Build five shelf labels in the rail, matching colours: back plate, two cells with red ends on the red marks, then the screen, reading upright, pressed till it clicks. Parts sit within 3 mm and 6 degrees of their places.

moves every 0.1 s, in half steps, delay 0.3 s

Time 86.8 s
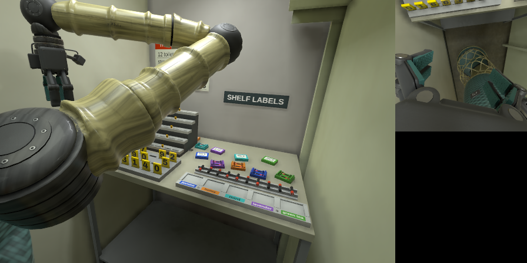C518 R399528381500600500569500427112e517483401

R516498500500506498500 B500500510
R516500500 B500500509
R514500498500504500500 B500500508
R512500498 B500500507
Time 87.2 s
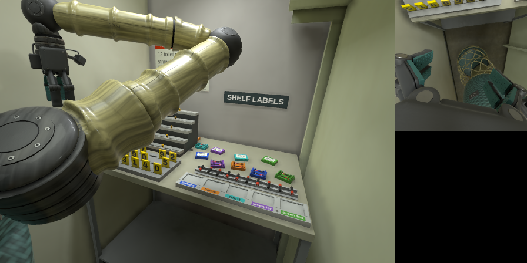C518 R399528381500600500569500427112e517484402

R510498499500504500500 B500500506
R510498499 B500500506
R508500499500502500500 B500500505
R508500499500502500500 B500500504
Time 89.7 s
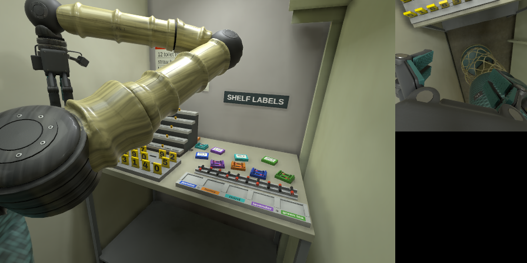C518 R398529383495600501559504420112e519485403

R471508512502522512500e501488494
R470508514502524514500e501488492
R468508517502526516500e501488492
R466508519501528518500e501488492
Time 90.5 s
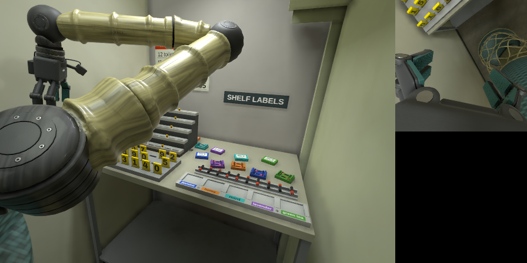C518 R385534390476597509522515404112e518479400

R461504526497532525500e500484488
R461502526498532527500e500484488
R461500526496534527500e502480486
R463498526492534529500e502478484
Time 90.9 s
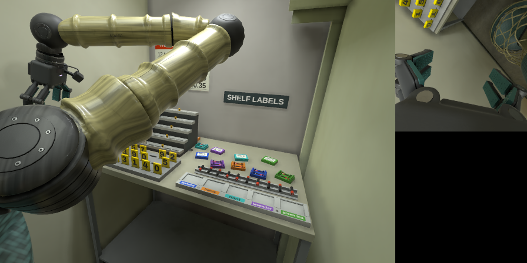C518 R376535396463592514497514401112e517475398

R464496527490532532500e503478481
R464496527490530532500e501478482
R465496525488528532500e501478482
R465494523485526535500e501472478
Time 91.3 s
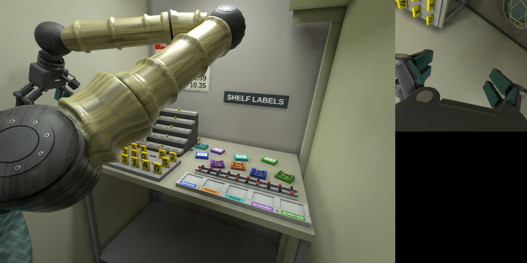C518 R368535402448583520470504405112e517471395

R469494521483524535500e499468476
R472498516483520533500e496466474
R477502511484512531500e492460471
R483506509490504526500e487454467
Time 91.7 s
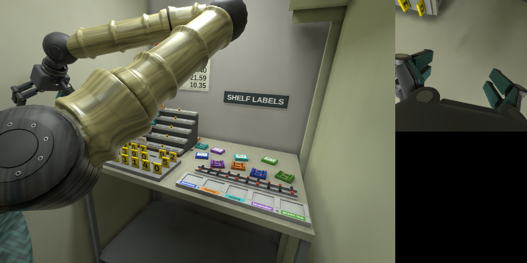C518 R362534406435573522456487411112e517465391

R493510507493498519500e481448464
R501516508498494514500e476444461
R509518509502492512500e472440458
R518516510505490509500e469438454
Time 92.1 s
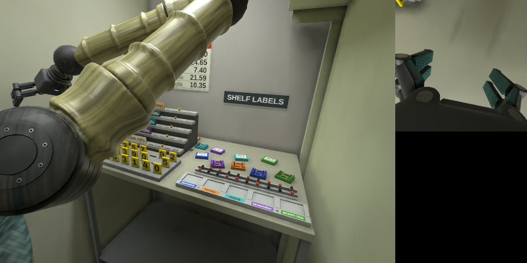C518 R359535408423562518456470415112e514455384

R526510512507490509500e471440450
R533504516509490509500e468440446
R538496523511490508500e459436441
R538492523515486506500e449436441
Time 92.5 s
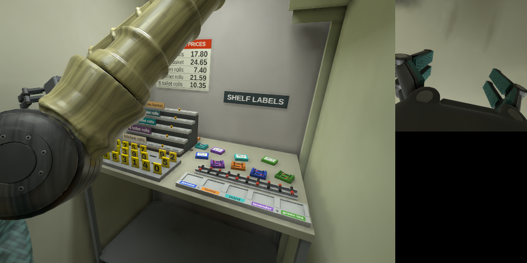C518 R363539411417554514466469411112e508443375

R531490520519482503500e438440448
R525490517520478499500e429444456
R520494513520474495500e424450464
R519498505517472491500e421456469
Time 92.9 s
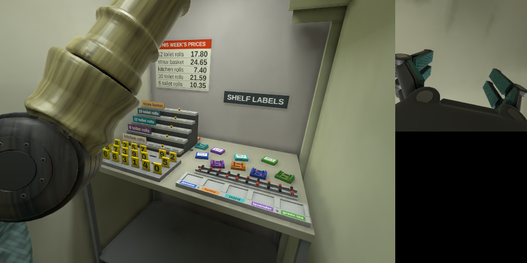C518 R371537415413548510478479405112e498430363

R520502501516470488500e419460471
R524504499514468484500e417464474
R530506496511468480500e415468474
R536506495509468477500e415470474
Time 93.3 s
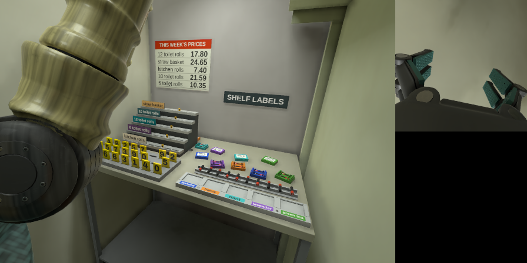C518 R375537416415552499496491400112e481420356

R542508494506468475500e415474474
R550506497506470473500e415480474
R563506499506470471500e415482474
R581502504506470469500e416486476
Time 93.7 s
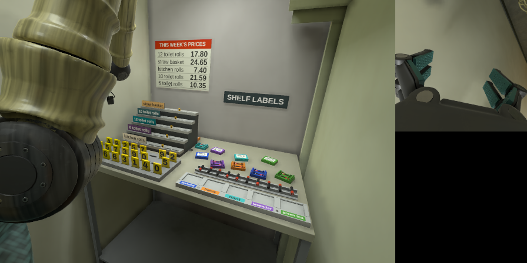C518 R383538415426565484518497402112e464414350

R608500517509470466500e420490477
R634500531514472470500e431494484
R647500541519476475500e453498495
R650504543524478482500e474502502
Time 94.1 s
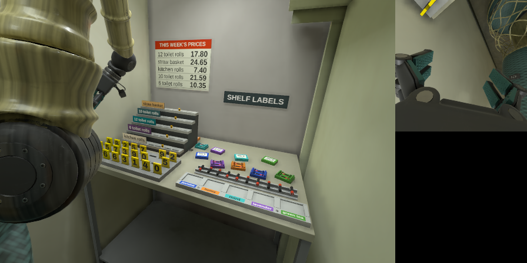C518 R405538418450582474541496409112e447411344

R645506540525480488500e487502508
R638508533523482491500e495504511
R633508525523484489500e498504512
R630506518520484487500e497502510
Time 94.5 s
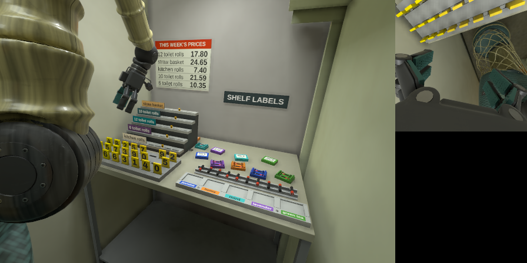C518 R433538425461590480553504415112e442411344

R627502510518484487500e499502510
R624500502516484488500e499504510
R619498497516484486500e499504508
R614496492514484486500e497502508
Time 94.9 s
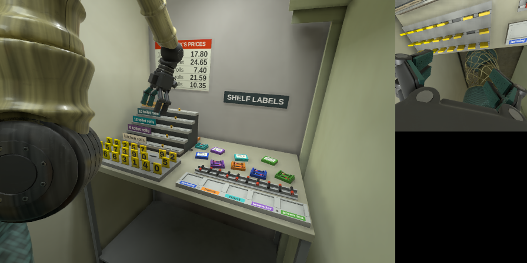C518 R461539429469595489563512424112e444411346

R607496487510484486500e497504510
R601496483508486487500e499504510
R594494482508486487500e499502508
R590492479508486485500e497502508
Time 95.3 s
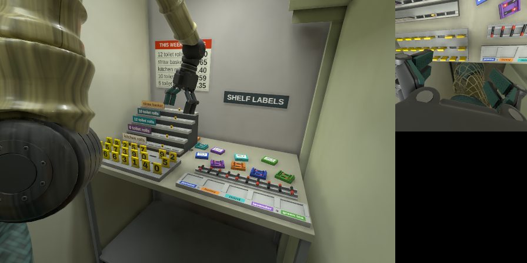C518 R489537426480598496574513434112e445412347

R583492476506488485500e497502508
R575492475504488487500e497502508
R567492476503488490500e499504508
R561492477501490490500e499504508
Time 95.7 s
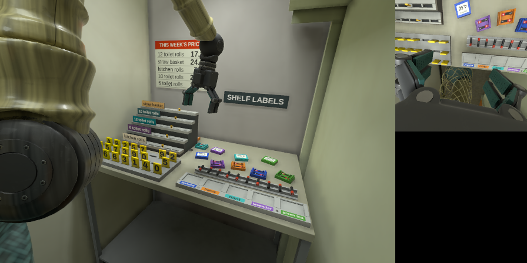C518 R505536422488599499580509441112e445412348

R553492478501492490500e499502506
R546492479501492492500e497502507
R540492480501492494500e497502505
R534492483501494494500e497500505
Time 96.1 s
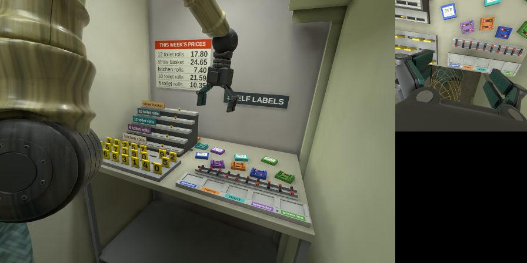C518 R520533416495600500585504448112e446412349

R528494486499496494500e498500502
R520494487499496494500e498500502
R513496492e496502503
R507496495e498500502
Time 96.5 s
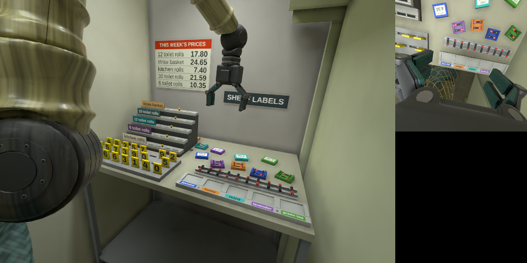C518 R527532413499600500588501452112e446412350

Re498500502
hold
hold
hold
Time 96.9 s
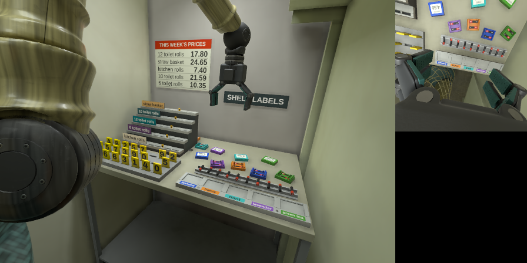C518 R529531412500600500588500453112e446412350

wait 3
R498502498
R498510498e500512498
R500526500e500528498
R500540500e500542500
R500550500e502544502
